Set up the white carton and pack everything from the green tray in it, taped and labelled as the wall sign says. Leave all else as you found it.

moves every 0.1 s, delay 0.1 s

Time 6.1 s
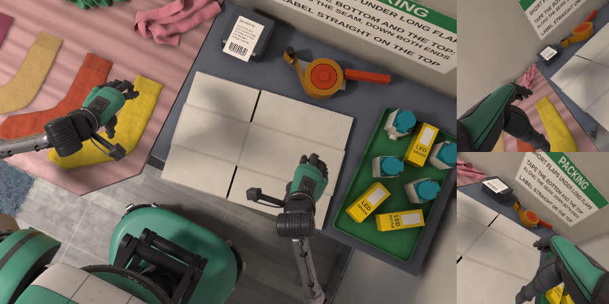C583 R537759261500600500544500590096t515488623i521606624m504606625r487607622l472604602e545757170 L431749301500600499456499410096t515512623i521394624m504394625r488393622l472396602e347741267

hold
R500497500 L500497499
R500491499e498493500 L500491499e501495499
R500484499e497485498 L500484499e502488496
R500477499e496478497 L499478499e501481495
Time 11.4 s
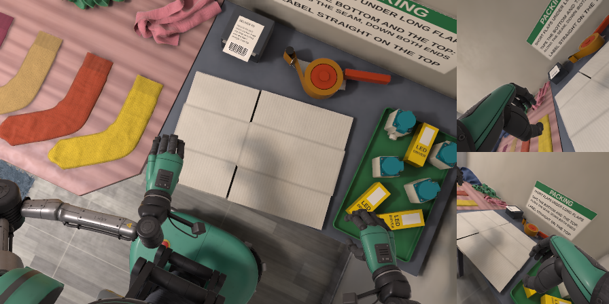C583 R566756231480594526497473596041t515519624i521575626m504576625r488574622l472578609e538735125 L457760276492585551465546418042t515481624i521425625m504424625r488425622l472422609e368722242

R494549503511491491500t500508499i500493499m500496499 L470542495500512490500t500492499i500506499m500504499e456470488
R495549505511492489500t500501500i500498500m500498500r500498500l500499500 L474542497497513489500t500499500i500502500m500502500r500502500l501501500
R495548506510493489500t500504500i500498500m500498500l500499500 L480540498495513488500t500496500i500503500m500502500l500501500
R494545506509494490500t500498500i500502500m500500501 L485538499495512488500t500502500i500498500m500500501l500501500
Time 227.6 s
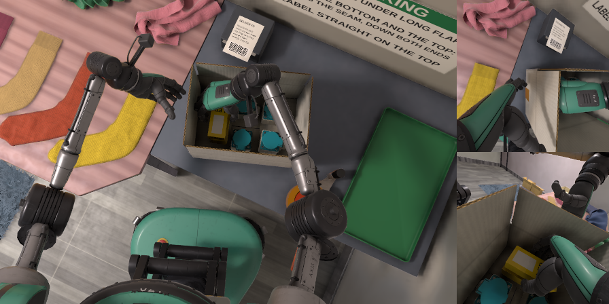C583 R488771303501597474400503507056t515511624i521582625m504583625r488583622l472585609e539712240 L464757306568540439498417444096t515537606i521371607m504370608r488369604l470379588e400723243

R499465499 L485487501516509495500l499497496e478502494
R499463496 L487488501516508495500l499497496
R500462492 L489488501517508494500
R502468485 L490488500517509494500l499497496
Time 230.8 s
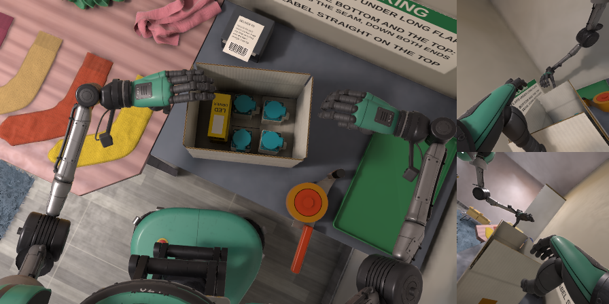C583 R558742298436574520429433523056t515511624i521583626m504583625r488583622l472585609e571710213 L475737304572569503431572496096t515537606i521371607m504370608r488369604l470377586e395734229

R504516511503501505500 L509499499508504497500e503497505
R500505505 L503499499
hold
L500500499
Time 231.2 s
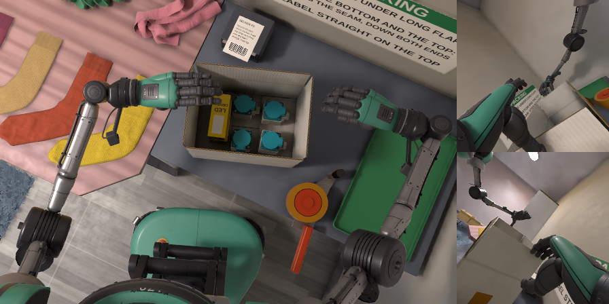C583 R559746301433571523433429522056t515511624i521583626m504583625r488583622l472585609e567709221 L478737304574567505433574504096t515537606i521371607m504370608r488369604l470377586e396733230

R500501499t500497500i500502499m500502500r500502500l500502500 L500501500
R497509500t500493500i500507499m500507500r500506500l500506500 L504509500
R494518501 L508519499e502501499
R490518502 L512522498e499500501
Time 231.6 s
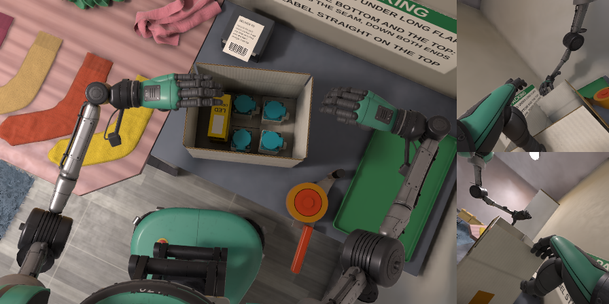C583 R558750301433571523433430522067t515506624i521588625m504588625r488588622l472591609e565709222 L480741303574567505433574504096t515537606i521371607m504370608r488369604l470377586e396733230

R487512502500500499500 L512518498e498498503
R483506501499500496500 L510511499e498498504
R480502501499500494500 L508506499500500501500e498497503
R476502501498500493500 L505503498
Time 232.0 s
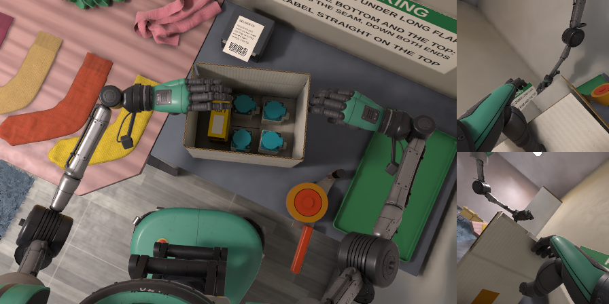C583 R551754301437574522429433523070t515504624i521589625m504589625r488589622l472591609e566713217 L484747303574568505432574504096t515537606i521371607m504370608r488369604l470377586e396732232

R475503502497500491500 L503500499500500501500
R473508502497500490500i500501501
R474513502497500489500i501502501e504501491 Lt500499500
R477518502496500488500e503500495 L499499500
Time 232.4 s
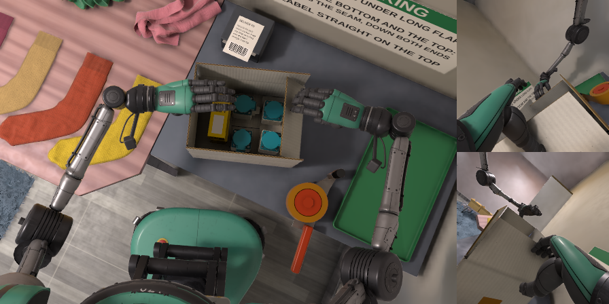C583 R542756302446582519422443525069t515504624i520587625m504590625r488589622l472591609e567715213 L485747303573568505432573504096t515537606i521371607m504370608r488369604l470377586e396732232

R481521502496500487500i501503500 L497498499500500499500
R487524501496500487500 L494494497
R492523501496500488500i501503500 L491489494500500499500
R495517501497500491500i501502500 L492485486
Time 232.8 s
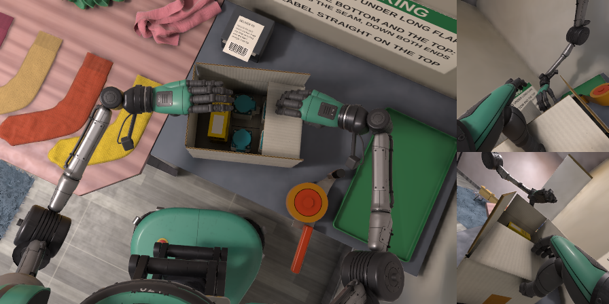C583 R536766303463592514412461528071t515504624i521590626m504590625r488589622l472591609e567715212 L483745302574567505432574504096t515536606i521371607m504370608r488369604l470377586e393733231

R497511500498500494500 L496483479t500501500
R499506500i500499500m500500501 L504485477500500502500
L513490480501500504500
R500502500t501501500 L520497487501500506500
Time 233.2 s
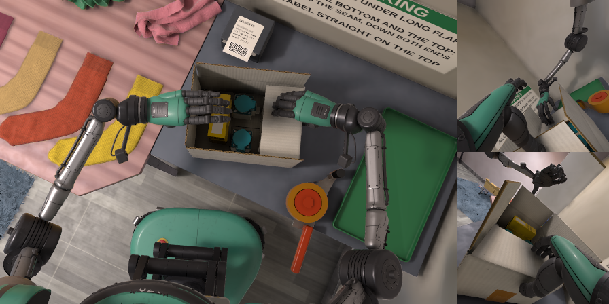C583 R535769303468594513411465529071t515504624i522590626m504590625r488589622l472591609e567715212 L483739294572569505431572504096t515537606i521371607m504370608r488369604l470377586e389734227

L523503494501500507500t499499500
L525506497501500507500
L525508497501500508500t500499500
L524512497501500509500t501499500
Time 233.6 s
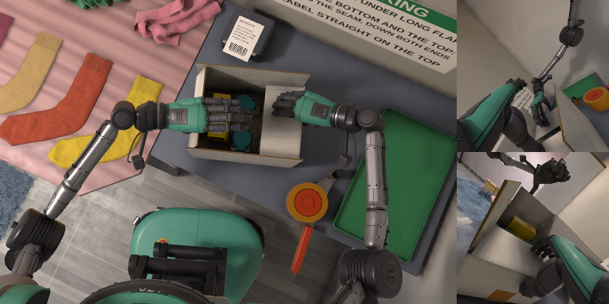C583 R535769303468594513411466529071t515503624i522590626m504589625r488589622l472591609e567715212 L493741291563577506423563505096t514537606i521371607m504370608r488369604l470377586e392733230

L523516498501500509500
Rm500500501 L521520498501500509500t502499501
L519522498501500509500t502499502
Rt501502501 L515523499501500509500
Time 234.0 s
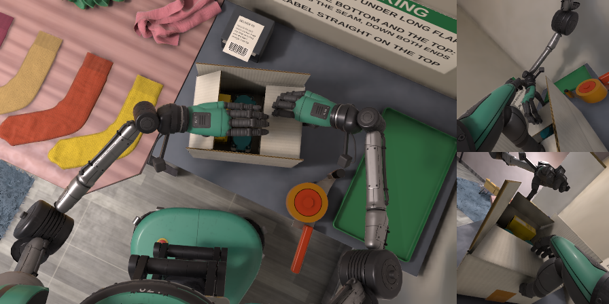C583 R535769303468594513411466529071t515504624i522590626m504590626r488589622l472591609e567715212 L501749290552585507414551506096t514537605i521371607m504370608r488369604l470377586e397731234

L511524499500500508500t502498502
L507525499500500508500
Rt501500500i499501500 L505526499501500508500t502499501
Rt500504500i499499500m500499500r500496500l500497500 L505524499501500510500
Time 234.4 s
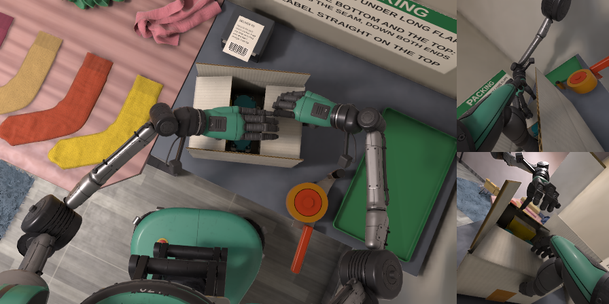C583 R536769303468594513411466529071t515504625i521590626m504590626r488589622l472591609e567715212 L505758289540591508408539507096t514535607i521371607m504370608r488369604l470377585e402729237

Rt500509500i500496500m500497499 L504524499501500512500
Rt500513500i500494500m500496499l500498500 L502523499501500515500t503501500
Rt501511500 L501520499502500517500
Rt501509500i500497500r500498500l499502499 L500519499502500518500t503502499
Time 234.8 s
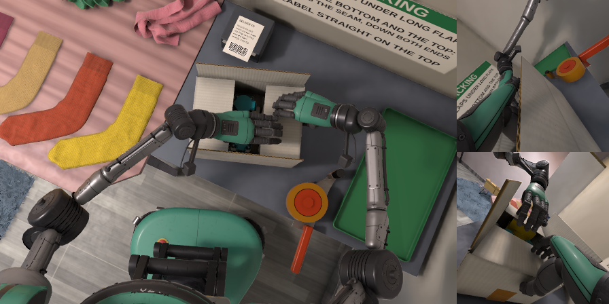C583 R536769302468594512411466529067t515507625i521587626m504590625r488586622l474584611e567715212 L506767289519598510402518509096t515535608i521371607m504370608r488369604l470377585e407726241

R499499500t500505500i500499500m500497500l499502499 L500518499502499518500
R499488500t500503500i500501500m500498500l499502499 L499513500501499512500t503502498
R499477500t500501500l499503498
R499479500t501500500
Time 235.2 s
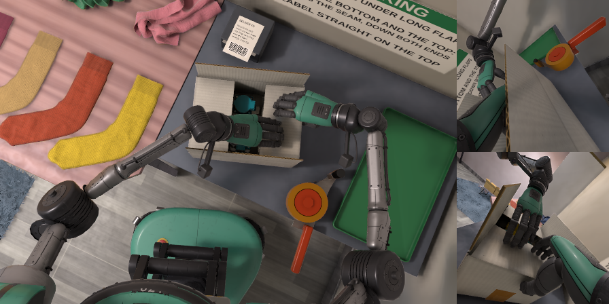C583 R536765302468594512411466529066t514506625i521588626m504588625r488584622l473582611e569714211 L506772289501599512400501508096t515537606i521371607m504369608r488369604l470377585e412723243

Rt501497500i500502500m500502501r500506500l499509497
hold
R500500501m500501500l499506498
R500498501t501501500i500499500m500498500r500498499l499502499 Lm501501501
